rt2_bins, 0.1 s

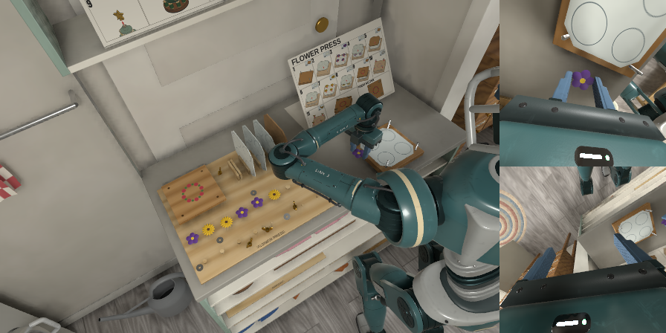R 286 -205 322, 0 0 -100, 0 100 0, 110. L 387 160 62, -1 0 -100, -85 -52 1, 39. Base. Camera -301 538 980, 62 0 -79, -15 -98 -12

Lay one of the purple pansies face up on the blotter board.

0 128 128 128 128 128 128 0 138 110 129 128 128 128 169 128 128 128
